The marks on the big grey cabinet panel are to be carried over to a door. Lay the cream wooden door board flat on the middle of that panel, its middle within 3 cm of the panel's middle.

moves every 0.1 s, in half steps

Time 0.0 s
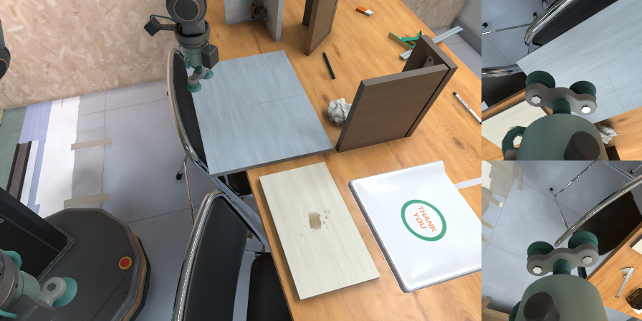C556 R444592268501600500552500585040e375519248 L477616389500600500552500586040e427507366

hold
L509500490500496500500
L521500478500490500500
L536500461500486500500
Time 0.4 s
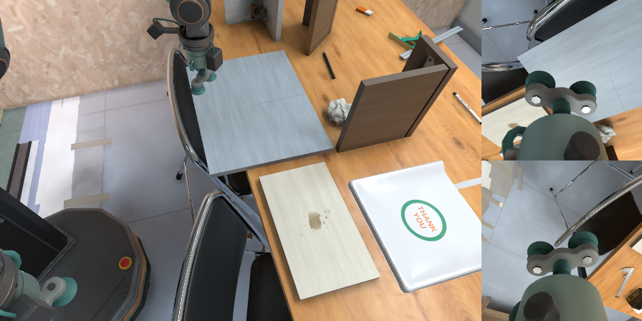C556 R444592268501600500552500585040e375519248 L480616386499600500547500588040e428508366

L552502447500484500500
L566504432500480500500
L574506423500478500500
L576510422500478498500
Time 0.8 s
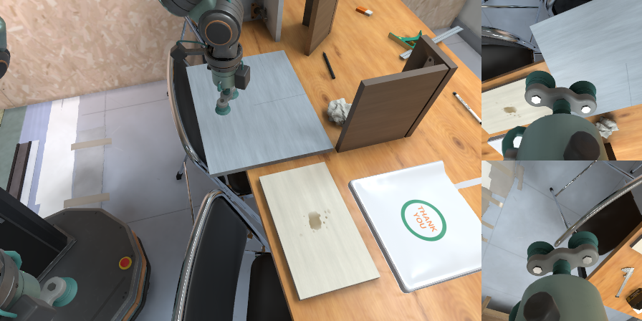C556 R445592268501600500552500585040e375519248 L495617371499600501534500594040e434513362

L578514420500478498500
L578516420498478498500
L578520420498480498500
L576524422500480498500
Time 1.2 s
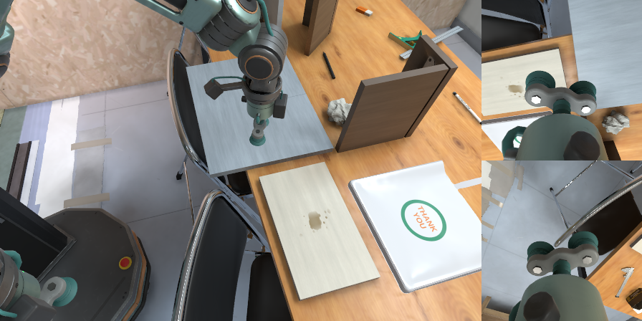C556 R444592268501600500552500585040e375519248 L511621354499600500519500598040e444522359

L574530425500478498500
L574538425500478498500
L573546427500478498500
L568556432500478498500
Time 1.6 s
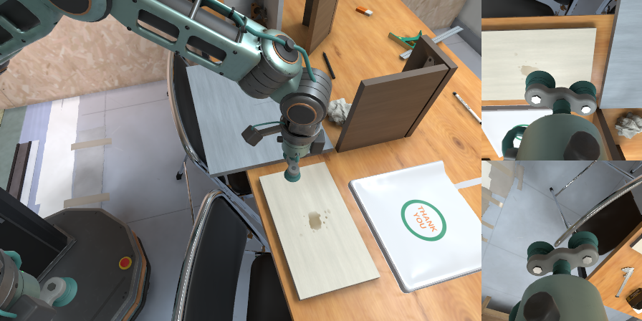C556 R444592268501600500552500585040e375519248 L527630337499600500502500600040e454539354

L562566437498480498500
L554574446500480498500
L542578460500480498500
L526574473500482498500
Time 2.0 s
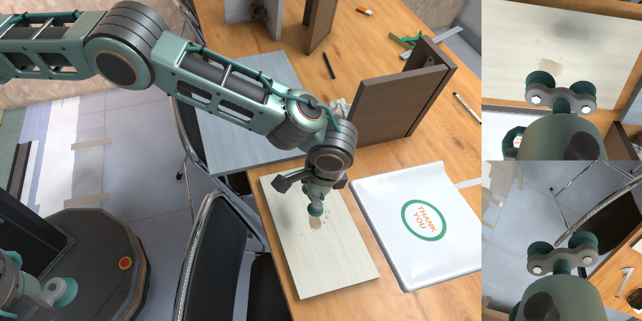C556 R445592268501600500552500585040e375519248 L537646327499600500487500599040e462564349

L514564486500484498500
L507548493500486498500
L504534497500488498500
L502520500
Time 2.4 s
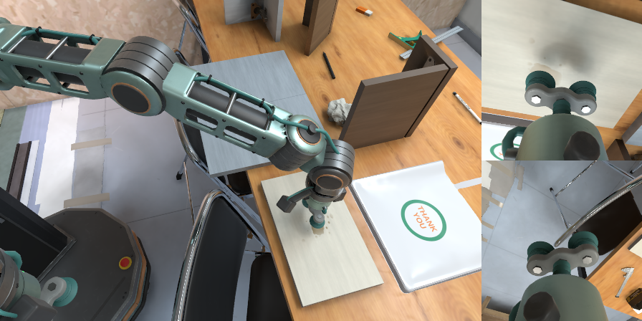C556 R445592268501600500552500585040e375519248 L538655325500600500477500597040e464576348

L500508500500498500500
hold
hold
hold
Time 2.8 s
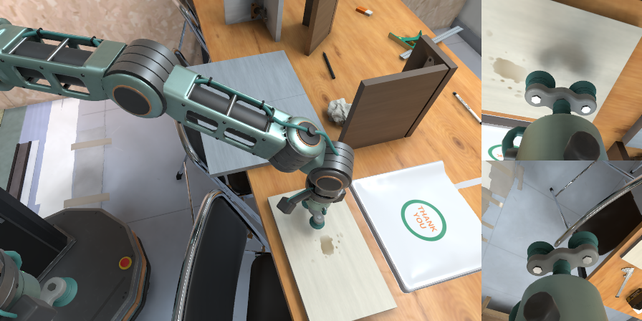C556 R444592268501600500552500585040e375519248 L539656325500600500476500597040e464578348

hold
L497500494
L496502487
L495504485500500498500
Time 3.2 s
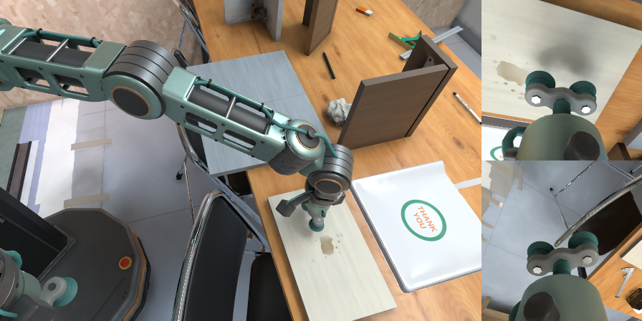C556 R445592268501600500552500585040e375519248 L538656324500600500477500597040e464578347

L496504487
L497500492
hold
hold
hold
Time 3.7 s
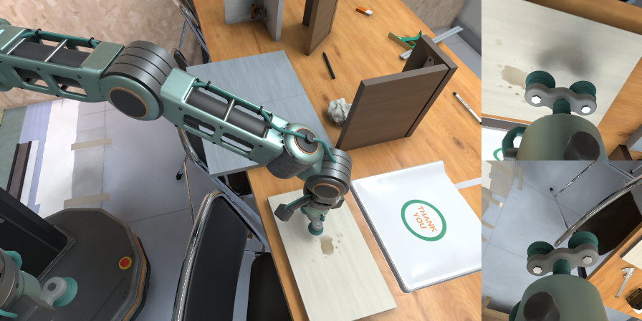C556 R445592268501600500552500585040e375519248 L537657322500600500476500597040e463577346

L500502500500500500460
L500506500
L500510500
L500512500498500502500
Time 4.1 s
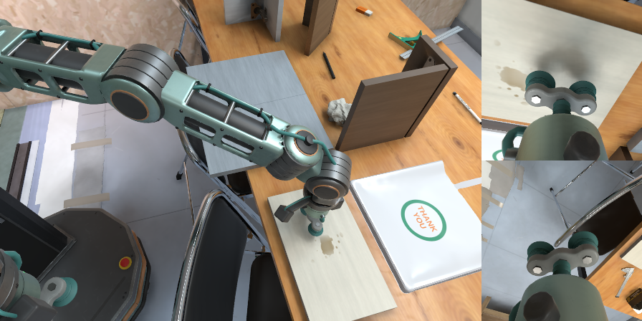C556 R444592268501600500552500585040e375519248 L538658322500600500477500597000e463578346

L498514500
L500512500
L500510500
L500510500
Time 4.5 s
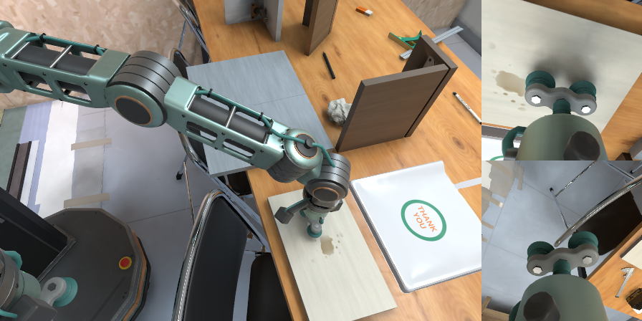C556 R445592268501600500552500585040e375519248 L537661322499600499476500597000e464582346

L500510500
L500512500
L500512500
L498512500
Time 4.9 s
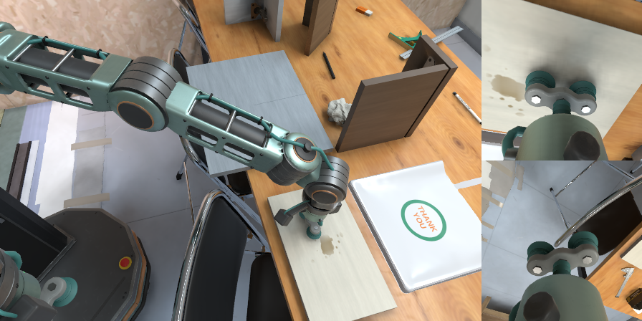C556 R445592268501600500552500585040e375519248 L537663322499600499476500597000e464584346

L500510500
L500508500
L500512500
L502502500
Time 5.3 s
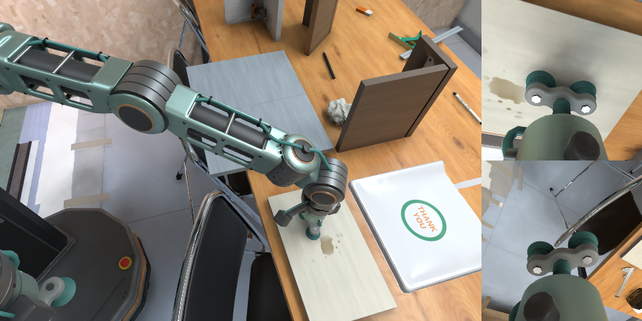C556 R444592268501600500552500585040e375519249 L537664322500600499476501597000e464586347

hold
hold
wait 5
L500500500
L500494500
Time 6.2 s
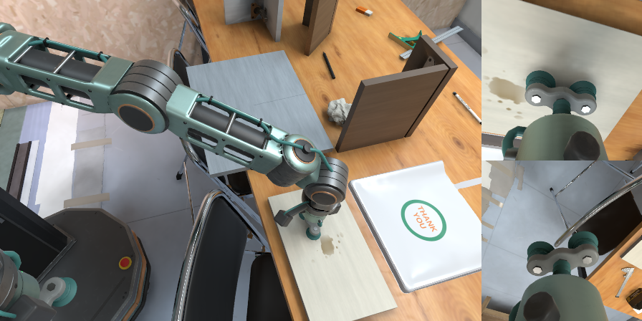C556 R444592268501600500552500585040e375519248 L538664322499600499477501597000e464586347

L500486500
L500468500
L500452498
L500444498
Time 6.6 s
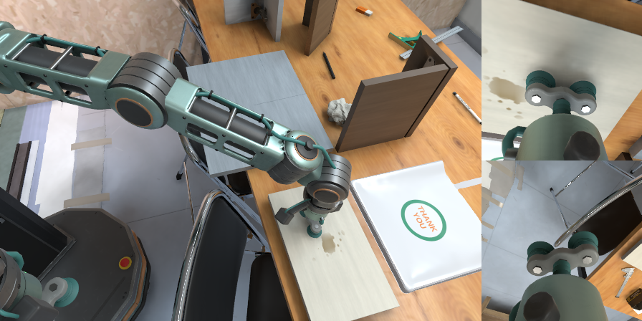C556 R445592268500600500552500585040e375519249 L537659322499600501477499597000e464581346

L500444500
L502456500
L502472500
L500486500
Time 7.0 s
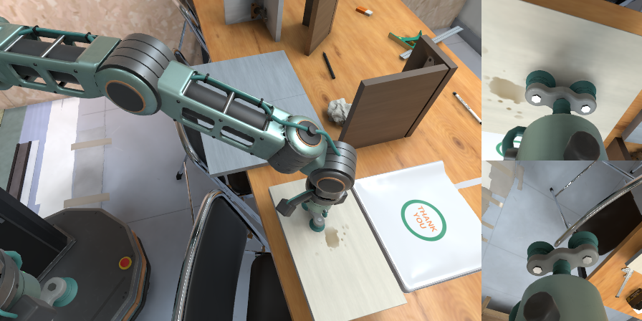C556 R445592268501600500552500585040e375519249 L537651322499600500477499597000e463574346

hold
L500494500497500496500
hold
hold
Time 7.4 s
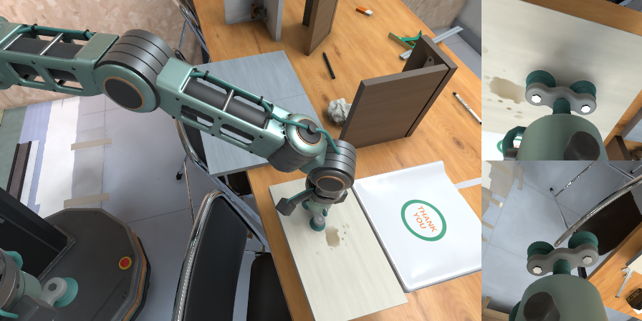C556 R445592268500600500552500585040e375519249 L537651322500600500476500597000e463572346

L495494517496500499500
L488490537
L480486560
L473484578
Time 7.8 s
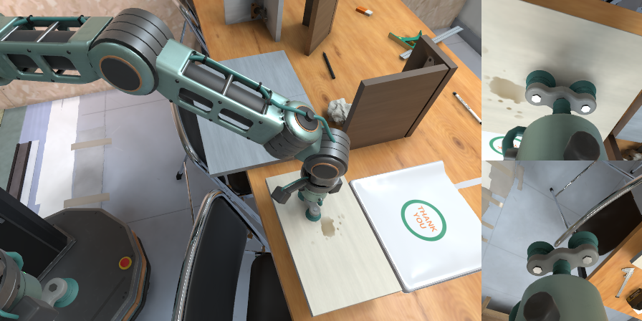C556 R445592268500600500552500585040e375519248 L535650329500600499477501597000e463564350

L467484593
L462484602
L461486606
L463486606
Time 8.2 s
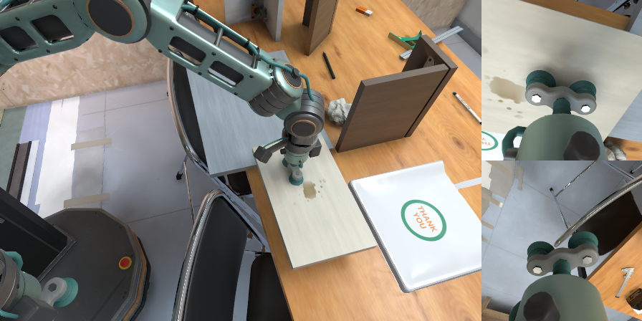C556 R445592268500600500552500585040e375519249 L528648351500600499477501597000e461550361

L463488604
L463490606
L463492606
L463494606
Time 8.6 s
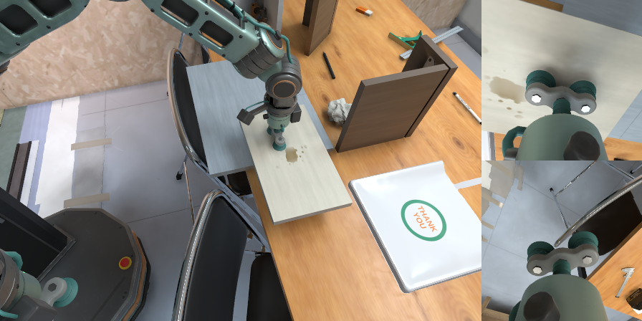C556 R445592268500600500552500585040e375519248 L520646374500600499477501597000e458542373

L463496606
L463498604
L463500604
L463502606
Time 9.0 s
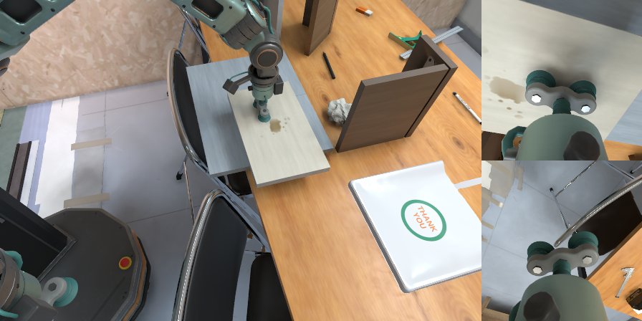C556 R445592268500600500552500585040e375519248 L512647396500600499477501597000e456539385

L463504606
L463508604
L465512593
L469516582
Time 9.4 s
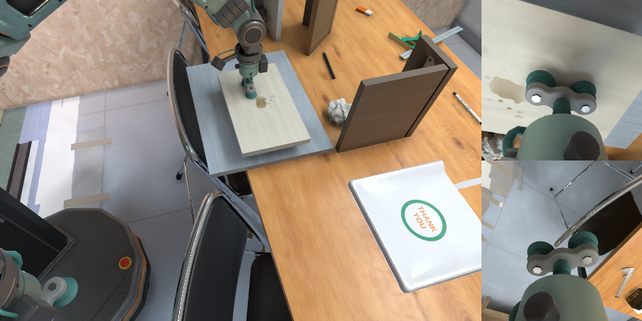C556 R445592268501600500552500585040e375519248 L505649419500600499477501597000e453540397

L476520565
L484522547
L491522530
L494518515
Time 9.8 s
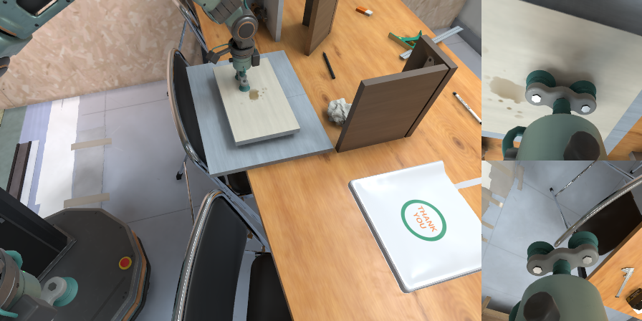C556 R445592268501600500552500585040e375519248 L501655430500600499476501597000e454544403

L497508505
hold
L500494498
hold
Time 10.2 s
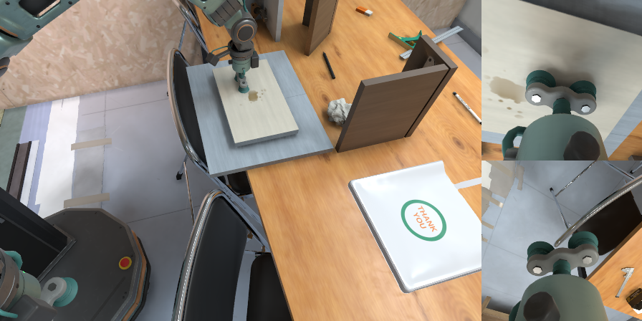C556 R445592268501600500552500585040e375519248 L501657430500600499476501597000e454546404

hold
hold
L498496502
L499500506
L499502508498502498500
